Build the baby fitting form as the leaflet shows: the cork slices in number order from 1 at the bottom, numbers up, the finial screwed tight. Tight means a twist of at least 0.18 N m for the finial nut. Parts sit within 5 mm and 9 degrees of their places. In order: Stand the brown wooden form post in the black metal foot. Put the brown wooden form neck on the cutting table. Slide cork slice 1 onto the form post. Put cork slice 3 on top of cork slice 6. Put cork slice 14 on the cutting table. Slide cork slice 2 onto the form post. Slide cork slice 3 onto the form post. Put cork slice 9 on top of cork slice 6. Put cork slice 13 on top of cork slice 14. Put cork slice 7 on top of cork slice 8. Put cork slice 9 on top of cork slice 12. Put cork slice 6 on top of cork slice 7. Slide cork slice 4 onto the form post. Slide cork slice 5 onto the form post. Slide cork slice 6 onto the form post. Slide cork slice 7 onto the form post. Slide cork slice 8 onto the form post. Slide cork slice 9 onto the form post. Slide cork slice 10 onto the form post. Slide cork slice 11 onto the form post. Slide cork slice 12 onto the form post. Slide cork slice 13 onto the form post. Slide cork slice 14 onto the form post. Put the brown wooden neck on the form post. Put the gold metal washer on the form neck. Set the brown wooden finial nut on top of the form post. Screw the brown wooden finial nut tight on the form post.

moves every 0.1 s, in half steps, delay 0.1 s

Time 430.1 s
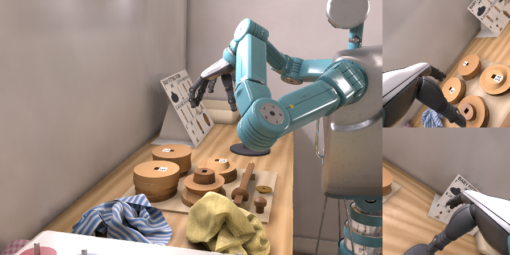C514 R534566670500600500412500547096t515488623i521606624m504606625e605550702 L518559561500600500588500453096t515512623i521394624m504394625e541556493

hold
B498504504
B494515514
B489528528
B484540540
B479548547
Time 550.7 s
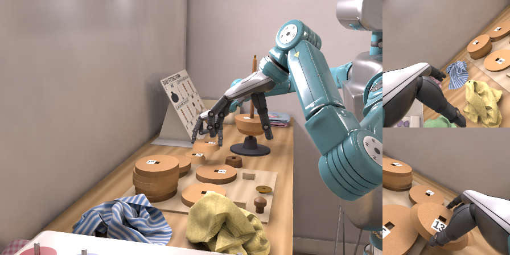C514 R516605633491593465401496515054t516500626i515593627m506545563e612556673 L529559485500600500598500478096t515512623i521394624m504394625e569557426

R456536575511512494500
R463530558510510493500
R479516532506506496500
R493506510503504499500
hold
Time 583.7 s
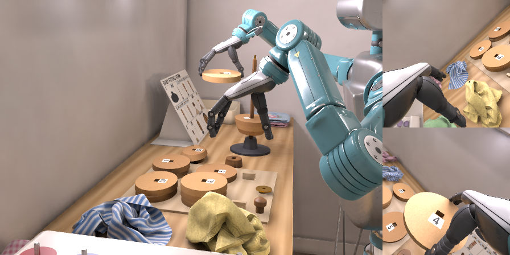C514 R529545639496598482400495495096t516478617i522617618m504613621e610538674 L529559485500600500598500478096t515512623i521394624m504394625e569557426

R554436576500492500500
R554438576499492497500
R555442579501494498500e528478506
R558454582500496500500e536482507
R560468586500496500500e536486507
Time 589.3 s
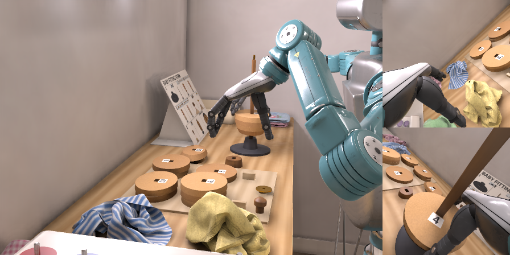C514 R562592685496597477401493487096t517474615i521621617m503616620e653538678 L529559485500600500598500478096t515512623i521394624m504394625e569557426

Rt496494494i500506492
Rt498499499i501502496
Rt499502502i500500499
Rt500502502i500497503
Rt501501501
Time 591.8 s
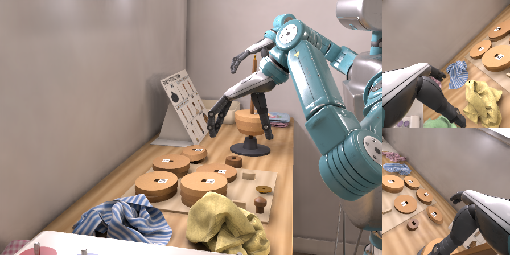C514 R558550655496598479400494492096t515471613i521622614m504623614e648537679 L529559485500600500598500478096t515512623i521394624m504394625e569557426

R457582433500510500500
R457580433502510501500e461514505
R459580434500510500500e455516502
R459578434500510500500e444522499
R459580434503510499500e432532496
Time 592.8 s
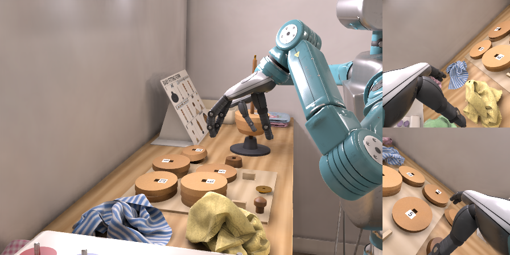C514 R536593619494598481401496511096t515471613i521622614m504623614e619551676 L529559485500600500598500478096t515512623i521394624m504394625e569557426

R459580434502510501500
R463574440503510499500
R468564449503508499500
R477542463502506501500
R490520483
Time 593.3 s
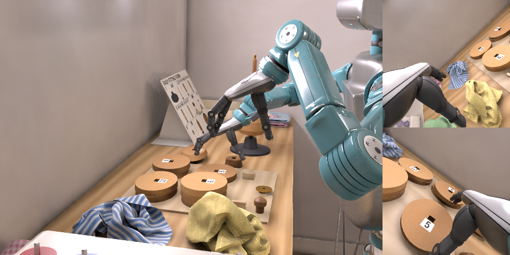C514 R526612604493598483402497520096t515471613i521622614m504623614e601566665 L529559485500600500598500478096t515512623i521394624m504394625e569557426

Re496498500
hold
hold
hold
hold
R498520499
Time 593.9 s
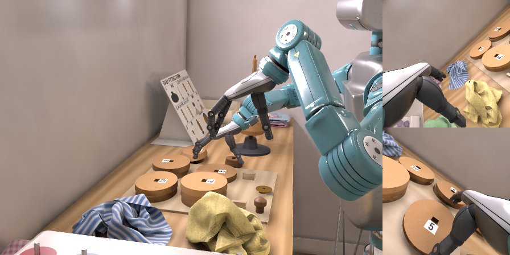C514 R525613603492598483402496521096t515471613i521622614m504623614e599567663 L529559485500600500598500478096t515512623i521394624m504394625e569557426

R498540499
R498548499
R500542500
R500526500
R500510500
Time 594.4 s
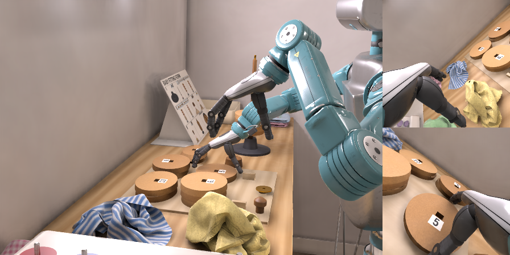C514 R525622603493598483402496521096t515471613i521622614m504623614e600571662 L529559485500600500598500478096t515512623i521394624m504394625e569557426

hold
hold
Ri500496503m500498502
Ri500491506m500492506
Rt500499500i500487508m500489508
Ri500497503m500488508
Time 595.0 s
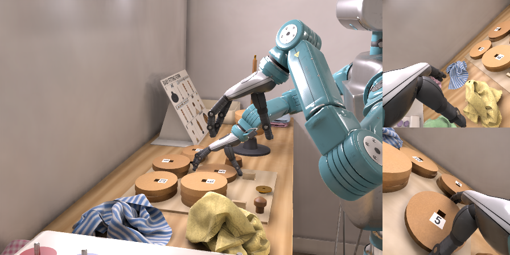C514 R525623603492598483402496521096t515470613i521620616m504620617e600572662 L529559485500600500598500478096t515512623i521394624m504394625e569557426

Rt500503502i500497501m500501499
Rt500510505i500495501m500501497
Rt500507504i500496501m500502497
Rt500507503i500493503m500498500
Ri500491504
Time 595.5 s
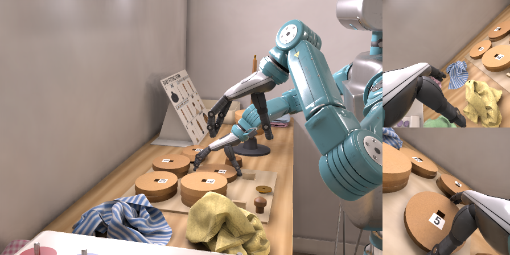C514 R525623603492598483402496521096t515474616i521619617m504616619e600572662 L529559485500600500598500478096t515512623i521394624m504394625e569557426

Ri500489505
Rt500505502i499488505m500497501
hold
Rt500506502i499487505m500496501
hold
Rt499507503i499485506
Ri499484506m500495502
hold
Rt499508503i500483506
Rt499509504i500482507m500494502
hold
R500500500t498511504i499481507
R500498500
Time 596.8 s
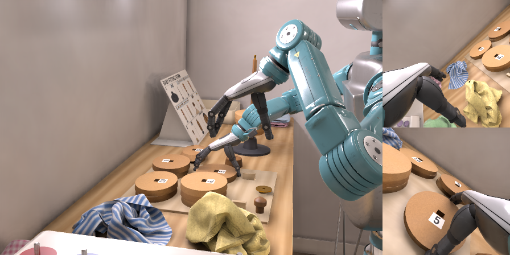C514 R525623603492598483402495521096t516477617i522618618m504614620e600572662 L529559485500600500598500478096t515512623i521394624m504394625e569557426

R500492500
R500482500
R501456503
R503428508500498500500e497460516
R510410526500496500500
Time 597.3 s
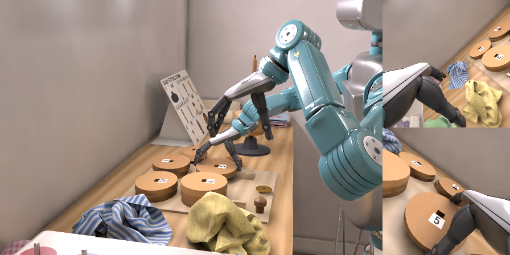C514 R525616603492598483402496521096t515477617i522618618m504614621e600570662 L529559485500600500598500478096t515512623i521394624m504394625e569557426

R519406546500492500500
R527406558498490499500
R528406560498488499500t500509503i499480506m501493501
R528408560500488500500
R527408562500490500500
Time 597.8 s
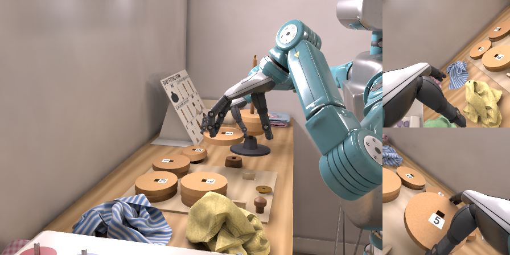C514 R531591616494598482401496512096t515477617i522617618m504614621e609555672 L529559485500600500597500478096t515512623i521394624m504394625e569557426

R527408562501490498500
R527408562501490498500
R527408562500490500500
R527408562500490500500
R525406562500488500500
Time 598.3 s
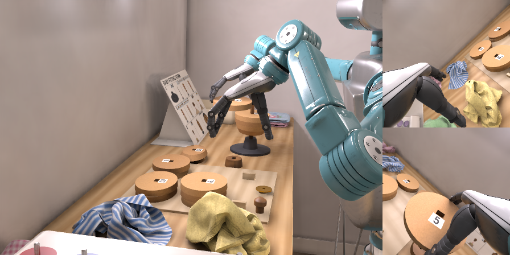C514 R539567633495598482400495503096t516478617i522617617m505614620e623544678 L529559485500600500598500478096t515512623i521394624m504394625e569557426

R525408562500488500500e524470504
R527408562501490498500
R528408560501490498500
R527410562500490500500
R528412565500490500500
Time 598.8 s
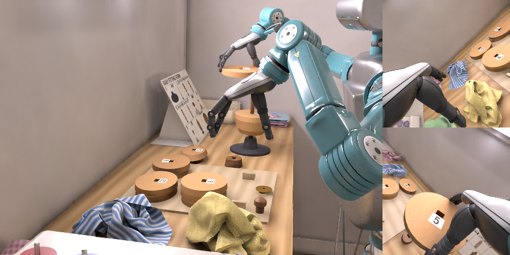C514 R546542649497598482400496492096t516478617i522617617m505614620e628537679 L529559485500600500598500478096t515512623i521394624m504394625e569557426

R531424573500492500500
R538440582501494498500
R544466594501496498500t499508503i498480507
R545490601
R541502595
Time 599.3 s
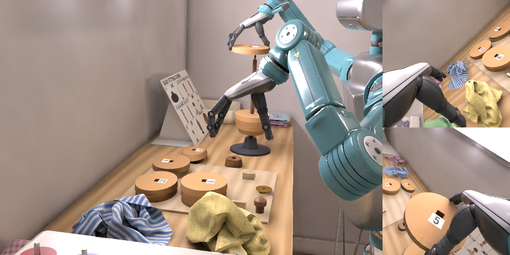C514 R556526671498598481401495486096t516477617i522617618m504614620e627532678 L529559485500600500598500478096t515512623i521394624m504394625e569557426

R535504579t498508503i498478507
R520504548
R507502518
R501500503
hold
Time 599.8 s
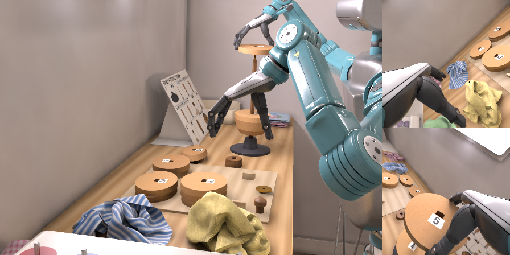C514 R562527685498598482401496486096t515477617i522617618m504613620e630532679 L529559485500600500598500478096t515512623i521394624m504394625e569557426

hold
R498504499498500499500
R497508501494500499500
R499512502489500500500
R501512503488500501500
R500510500493502501500m502493502
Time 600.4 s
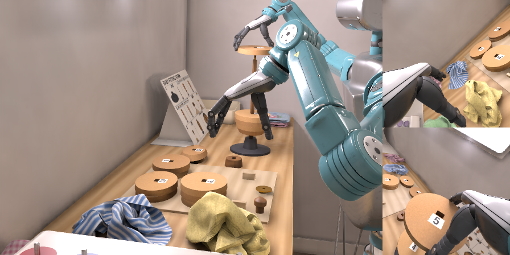C514 R562529685499597478401495486096t515477617i522617618m504613620e631533679 L529559485500600500598500478096t515512623i521394624m504394625e569557426

R500508500
R500508500498500499500
R500508500
R500510500
R500510500
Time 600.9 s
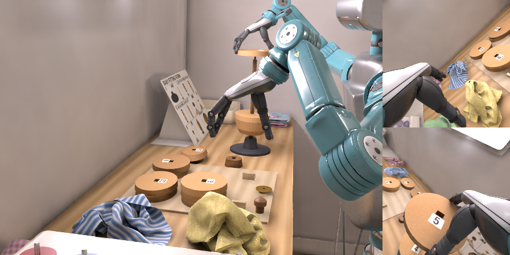C514 R562531685498597474401495487096t515477617i522617618m505613621e632534679 L529559485500600500598500478096t515512623i521394624m504394625e569557426

hold
R500502500
hold
hold
R500502500
R500510500
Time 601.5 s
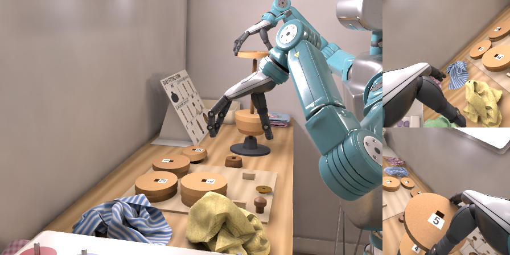C514 R562532685498597474401495487096t515477617i522617618m505613621e633535679 L529559485500600500598500478096t515512623i521394624m504394625e569557426

R500520500t500509503i497478507m501492502
R500526500
R500532500
R500552500
R500574500
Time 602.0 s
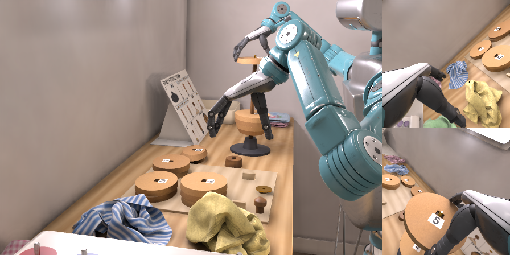C514 R562539685498597474401495487096t516477617i521617618m504613621e637536679 L529559485500600500598500478096t515512623i521394624m504394625e569557426

R502586501
R502588501
R500590500
R500590500
R500590500t497509503i499478507
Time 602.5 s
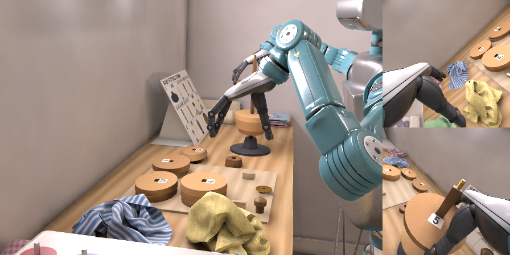C514 R562563685499597474401495487096t517477617i521617618m504613621e649538679 L529559485500600500598500478096t515512623i521394624m504394625e569557426

R500588500
R500582500
R500572500
R502552501
R502532501
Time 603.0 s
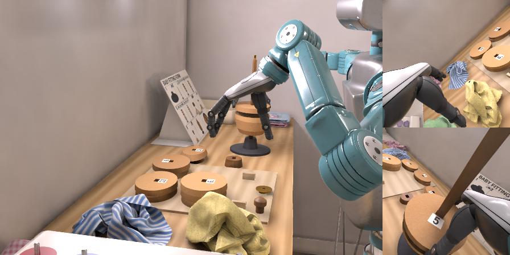C514 R562584685498596474401495487096t516477617i521617618m505613621e652538678 L529559485500600500598500478096t515512623i521394624m504394625e569557426

R500514500
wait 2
Rt500507503i498484506m501494501
Rt499502501i499495502m500498500
Rt500499500i500501500m500501500
Rt499499499i500501499m500501499
Rt500498499i500501499m500501499
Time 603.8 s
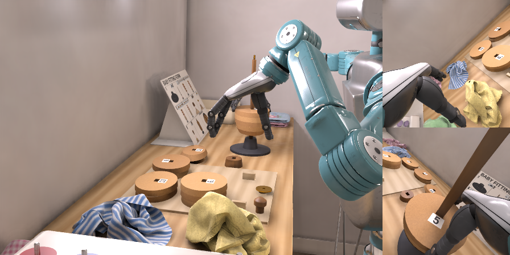C514 R562587685498597474401495487096t516476617i522619617m504615621e652538678 L529559485500600500598500478096t515512623i521394624m504394625e569557426

Rt503497498i500501499m500502498
Rt502494496i500505496m500507495
Rt501494495i500504496m500508494
Rt497496496i499502497m500505496
Rt497501500
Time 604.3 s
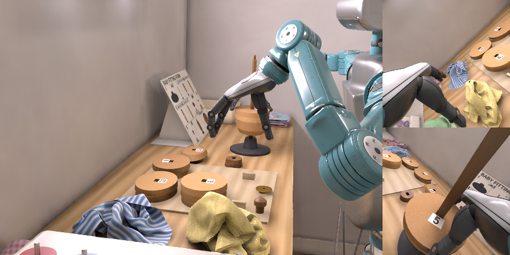C514 R562587685498597474401495487096t518469612i522623613m504622615e652538678 L529559485500600500598500478096t515512623i521394624m504394625e569557426

Ri500499500
Rt499502501i500499501
R500492500t500501501
R500462500
R500426500
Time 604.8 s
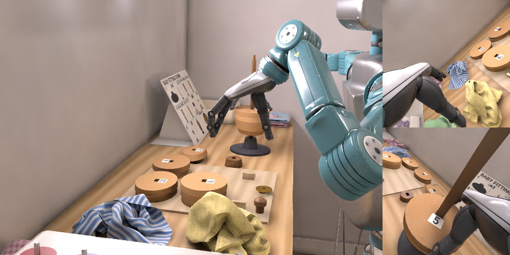C514 R562586685498597474401495487096t515471613i521622613m504623614e652538678 L529559485500600500598500478096t515512623i521394624m504394625e569557426

R500402500
R500392500
R498386499
R499386497
R500388491
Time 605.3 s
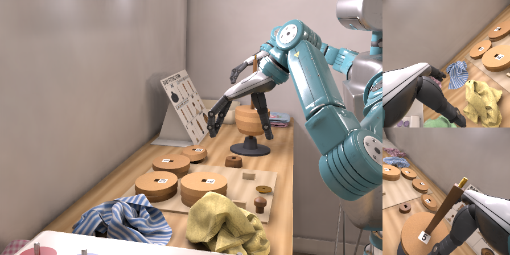C514 R562558685498597474401495487096t515471613i521622614m504623614e650537679 L529559485500600500598500478096t515512623i521394624m504394625e569557426

R501398478
R505432443
R506470408
R500500391500502500500
R490520390500504500500
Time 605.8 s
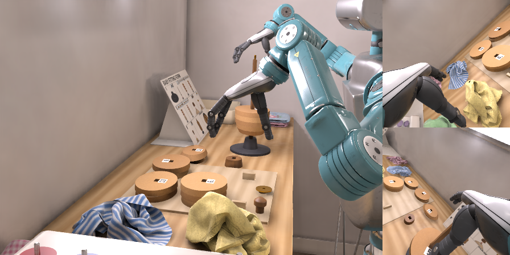C514 R563540670498597475401495487096t515471613i521622614m504623614e643537679 L529559485500600500598500478096t515512623i521394624m504394625e569557426

R474538396500504500500
R464550403500506500500
R458556407500508500500
R458556407500508500500e457512503
R458556407500508500500
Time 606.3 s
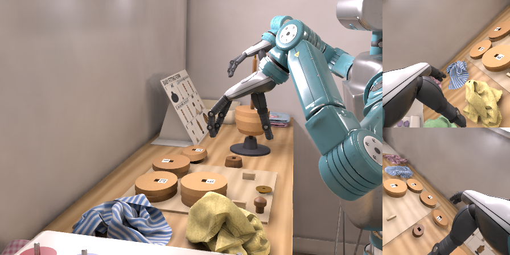C514 R555552644497597476400496493096t515471613i521622614m504623614e642539679 L529559485500600500598500478096t515512623i521394624m504394625e569557426

R457554409502508501500
R457556409502508501500
R457556409500508500500
R459556410500508500500
R459554410502508501500e406530469
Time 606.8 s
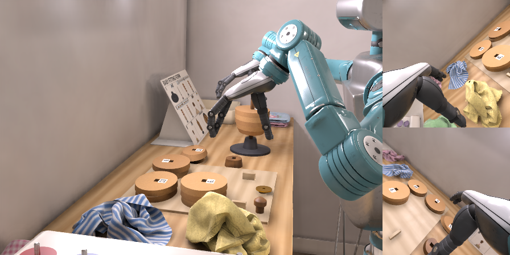C514 R543566620496597477400496501096t515471613i521622614m504623614e622545678 L529559485500600500598500478096t515512623i521394624m504394625e569557426

R457554409502508501500e405530462
R457554409502508501500e406534452
R459556410502508501500e410538442
R459554410502510501500e414536433
R459556410502510501500e421536428
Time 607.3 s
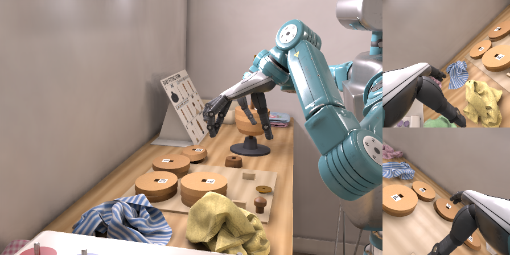C514 R532581595495598480400496508096t515471613i521622614m504623614e597554666 L529559485500600500598500478096t515512623i521394624m504394625e569557426

R457556409502508501500e427534422
R457556409502508501500
R459554410502508501500
R459554410502508501500
R458554412500508500500
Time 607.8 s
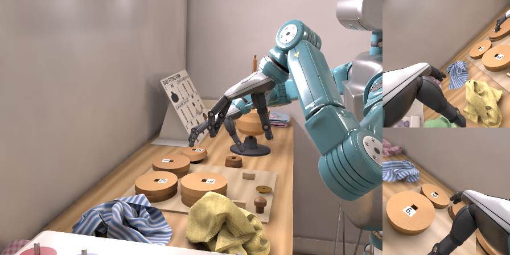C514 R521596571493598482401496516096t515471613i521622614m504623614e578563645 L529559485500600500598500478096t515512623i521394624m504394625e569557426

R462548422500508500500e468518418
R471540437502506501500e477510433
R483522464
hold
R499502502
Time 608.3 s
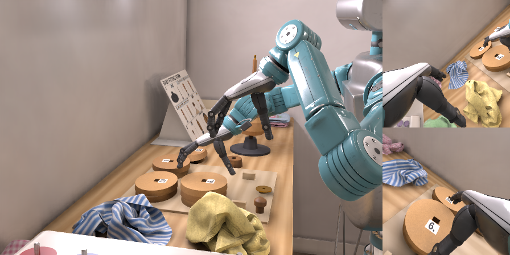C514 R513606555492598484402496521096t515471613i521622614m504623614e570568625 L529559485500600500598500478096t515512623i521394624m504394625e569557426

hold
R499504502
R499516502
R499532502
R499538502
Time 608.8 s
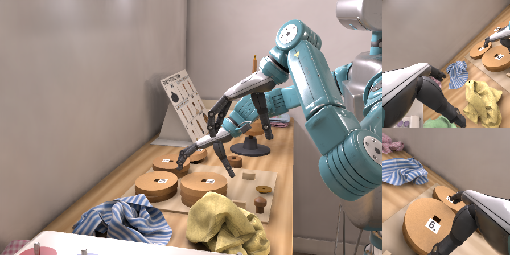C514 R513608555492598483402496521096t515471613i521622614m504623614e571569625 L529559485500600500598500478096t515512623i521394624m504394625e569557426

R500536500500498500500
R500522500
hold
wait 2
Rt500499499i500494504m500495504
Ri500489508m500489508
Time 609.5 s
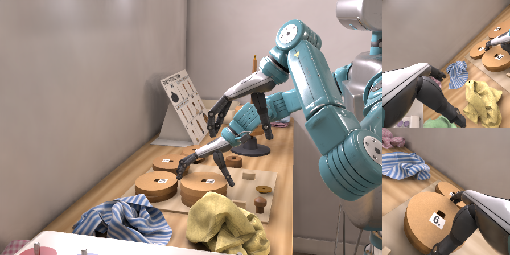C514 R513614555492598483402496520096t515471613i521622614m504623614e572572625 L529559485500600500598500478096t515512623i521394624m504394625e569557426

Ri500488508m500488508
Ri500496503m500488508
Rt500506504i500497500m500501498
Rt500514507i500494501m500502497
Rt500519509i499489503m500499497
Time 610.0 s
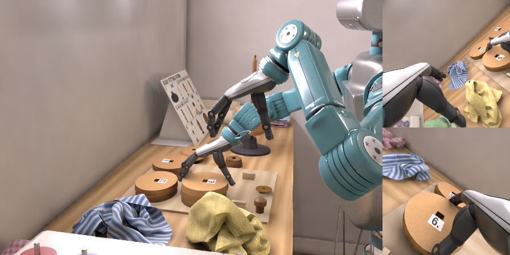C514 R513614555492598483402496520096t515469612i521615619m504611624e572572625 L529559485500600500598500478096t515512623i521394624m504394625e569557426

R500502500
Rt500516506i499483506m500493502
hold
R500498500
R500492500m500493502
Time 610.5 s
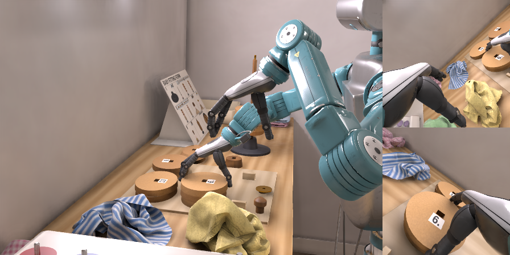C514 R513614555493598483402496520096t516477617i521616618m504613621e572572625 L529559485500600500598500478096t515512623i521394624m504394625e569557426

R498484499
R500466504t499512504i499482506
R505442513e493470516
R512428532500498500500e498462539
R521430557500494500500e512464562
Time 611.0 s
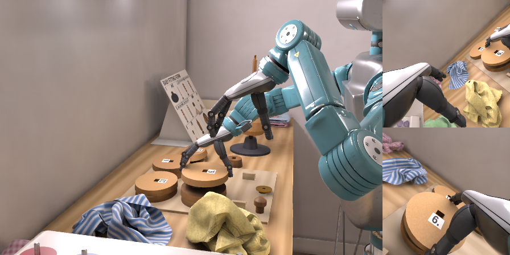C514 R514605557492598483402496520096t516477617i521616618m504612621e571569627 L529559485500600500598500478096t515512623i521394624m504394625e569557426

R527434578500492500500e524468579
R531436584500492500500t498511504i499481507m501492502e533468583
R533438584501492498500
R531436584501492498500
R530436585499492497500
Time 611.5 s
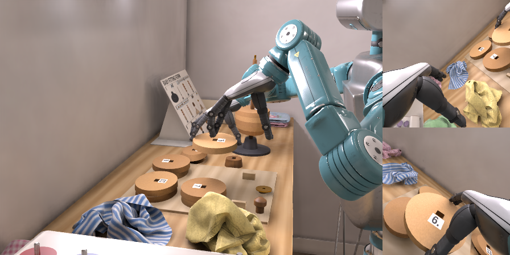C514 R522587578493598483401495513096t515477617i522616619m504612621e578560646 L529559485500600500597500478096t515512623i521394624m504394625e569557426

R530436585501492498500
R533436584500492500500
R531436584500492500500t499510504
R531436584501492498500e563460554
R531438584501492498500
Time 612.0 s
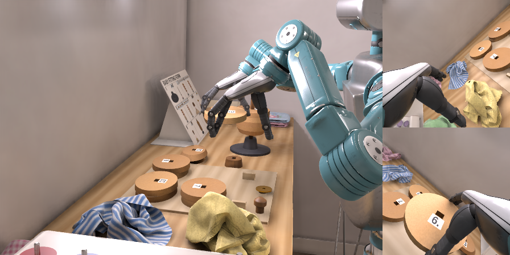C514 R530570600495598482400496506096t515476617i522615619m504612622e593552664 L529559485500600500597500478096t515512623i521394624m504394625e569557426

R531438584500492500500
R530436585500492500500
R530436585501492498500
R531438584501492498500t500510503
R531438584500492500500
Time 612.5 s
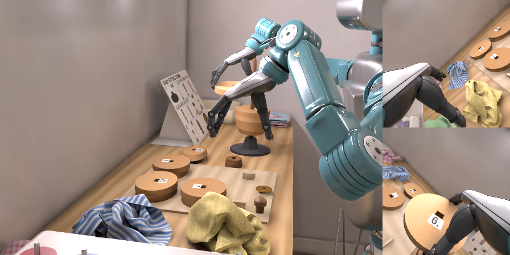C514 R538553623496598482400496498096t515476617i522615619m504611622e610543674 L529559485500600500598500478096t515512623i521394624m504394625e569557426

R531436584500492500500
R531436584500494500500
R529438583501494498500
R531440584501492498500
R531440584500492500500
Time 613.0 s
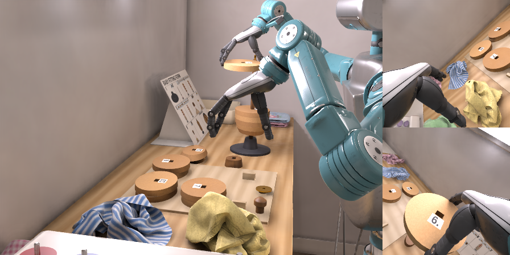C514 R547537645498598482400496491096t516477617i522615619m504612622e621538678 L529559485500600500598500478096t515512623i521394624m504394625e569557426

R533450589500494500500
R535464594501496498500t498509503i498481506m501492502e521484503
R536480597
R537492599
R535502594
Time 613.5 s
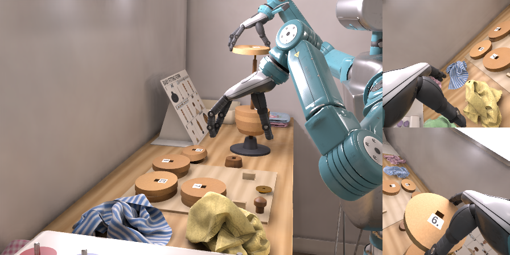C514 R556527670499598481401496487096t516477617i521615619m504612622e626534678 L529559485500600500598500478096t515512623i521394624m504394625e569557426

R532504582
R521502557
R508500526
hold
hold
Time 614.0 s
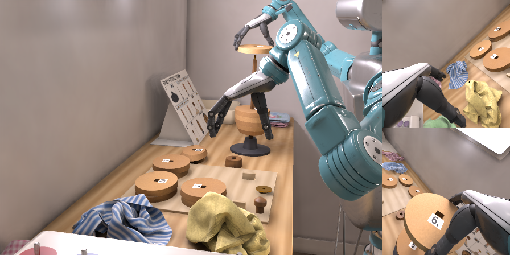C514 R562527685499598481401496487096t516477617i521615619m504612622e628533679 L529559485500600500598500478096t515512623i521394624m504394625e569557426

hold
Ri498480506m502491502
R500502500
R500506500497498501500
R500510500495498502500
R501510503493500501500
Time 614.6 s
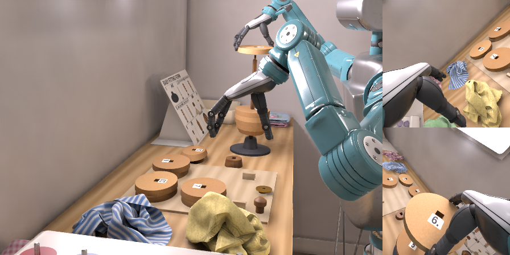C514 R561528685499598481401496487096t516477617i521615619m505612622e628534679 L529559485500600500598500478096t515512623i521394624m504394625e569557426

R501510503493500501500
R499510502
R500508500
R500508500
R500508500
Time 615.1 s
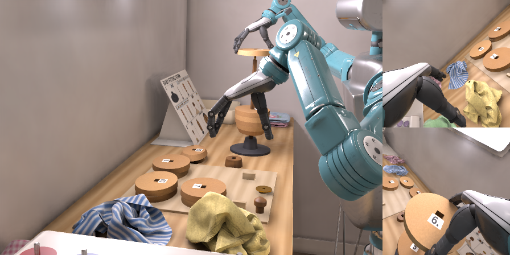C514 R561530685498597477401495486096t516477617i521615619m505612622e630535679 L529559485500600500598500478096t515512623i521394624m504394625e569557426

R500508500
R500508500
hold
hold
hold
